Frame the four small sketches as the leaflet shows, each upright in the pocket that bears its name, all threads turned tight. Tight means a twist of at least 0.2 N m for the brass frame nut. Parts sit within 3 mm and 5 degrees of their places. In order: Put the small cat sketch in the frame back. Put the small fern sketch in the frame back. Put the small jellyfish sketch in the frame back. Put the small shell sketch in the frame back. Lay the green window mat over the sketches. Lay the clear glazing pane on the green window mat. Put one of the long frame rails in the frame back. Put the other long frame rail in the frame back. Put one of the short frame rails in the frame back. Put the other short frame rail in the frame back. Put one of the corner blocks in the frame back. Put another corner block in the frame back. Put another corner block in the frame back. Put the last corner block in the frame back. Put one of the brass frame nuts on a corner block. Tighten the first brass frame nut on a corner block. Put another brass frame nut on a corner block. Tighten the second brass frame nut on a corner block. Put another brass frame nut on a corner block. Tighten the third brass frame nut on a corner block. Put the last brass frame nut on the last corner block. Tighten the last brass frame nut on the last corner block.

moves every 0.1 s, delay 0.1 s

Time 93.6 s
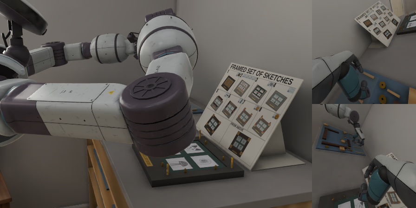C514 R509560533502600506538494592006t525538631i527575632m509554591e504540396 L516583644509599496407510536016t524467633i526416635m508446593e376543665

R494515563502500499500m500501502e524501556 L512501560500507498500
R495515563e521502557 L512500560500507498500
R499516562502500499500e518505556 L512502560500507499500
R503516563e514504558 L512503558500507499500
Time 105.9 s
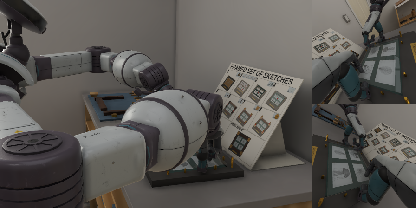C514 R537602474506599512543486589014t525534634i526584635m508555593e462552348 L523601523512599491420515558019t525470635i526416635m508446593e433545638

Rt504506497 Lt504492496
hold
Lt503492496
Rt504506497 Lt503492497
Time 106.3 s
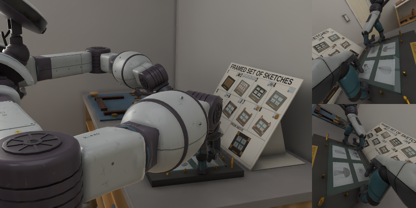C514 R536602474506599512543486589015t525533633i526584635m508555593e461552348 L523601523512599491420515558018t525469634i526416635m508446593e433546638

hold
R500500501 L500501499
R500501499 L499502501
R500501499t503506498
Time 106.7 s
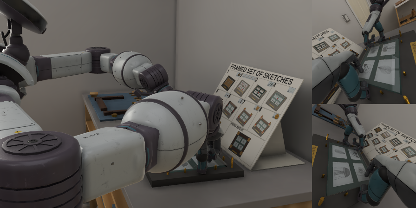C514 R537602473506599512543486589014t526534633i526584635m508555593e461552348 L523602523512599491420515558016t525467633i526416635m508446593e432546639

hold
Rt502504499 Lt502496498
Rt501504499
Rt501503499i500500501 Lt501497498
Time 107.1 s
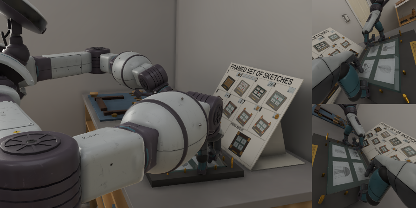C514 R537603473506599512543486589014t526535633i526584635m508555593e461552348 L523602523512599491420515558014t525465632i526416635m508446593e432546639

L499500500t501497499e500496500
R499500501t501502499 L498501500t501498499
Rt500502499
L500500500t501499500
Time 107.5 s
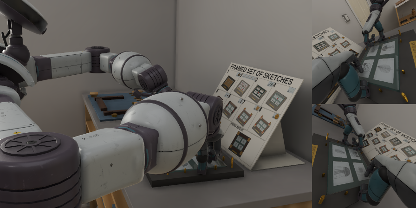C514 R537603473506599512543486589014t525535633i526584636m508555593e461552347 L522602523512599491420515558014t525465632i526416635m508446593e432545639

Rt500501500i500500499
hold
Rt500500499 Lt500500501
Rt500499500
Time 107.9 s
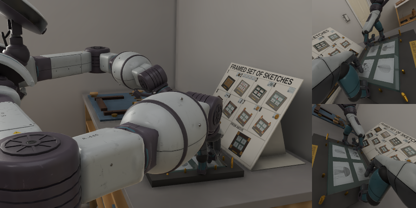C514 R536603473506599512543486589014t525535633i526583635m508555593e461552348 L523602523512599491420515558015t526466633i526416635m508446593e432545639

R500500499 L500499501
L499500503t499501500
L498500506
Rt499499500 L498500508
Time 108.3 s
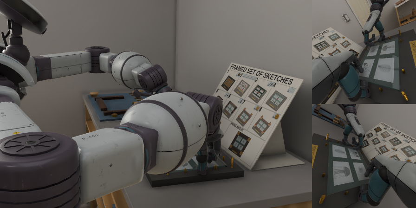C514 R537603473506599512543486589015t525534633i526583635m508555593e461552347 L522602524512599491420515558015t525466633i526416635m508446593e431545640

Lt499501500
hold
L500500500
Rt500499501
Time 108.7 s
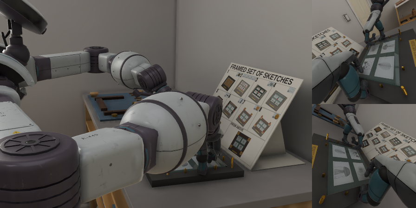C514 R537603473506599512543486589015t524533633i526583635m508555593e461552347 L522602526512599491420515558016t524467633i526416635m508446593e430546641

hold
L500500501
R500500499 L500500503
L499500504
R501500499
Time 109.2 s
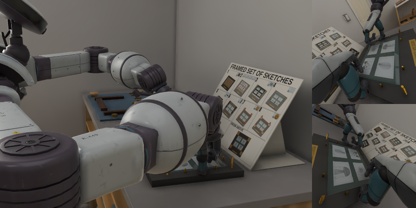C514 R537602473506599512543486589016t524533634i526583635m508555593e461552347 L522602527512599491420515558016t524467633i526416635m508446593e429546641

hold
hold
hold
R499500501t499500500 L500499500
R499500502 L501497497
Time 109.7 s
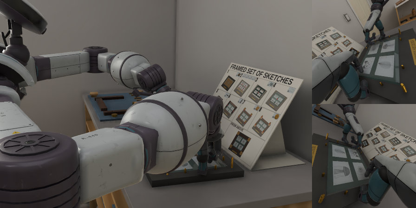C514 R537602473506599512543486589016t524532634i526583635m508555593e461552347 L522602527512599491420515558016t524467633i526416635m508446593e429546641

R499500503t500500499 L503497483
R500501503 L505499471e522498481
L504503477
R500500500 L502504491
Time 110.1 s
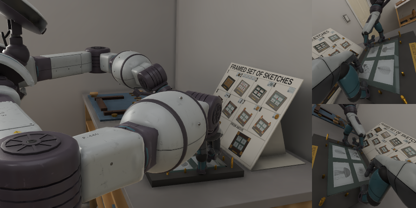C514 R536603474506599512543486589016t524532633i526583635m508555593e462552348 L523601519512599491420515558016t524467633i526416635m508446593e435545636

L500505500
L499504501
R501500498t500501500
R502501495 L500503501t500502501
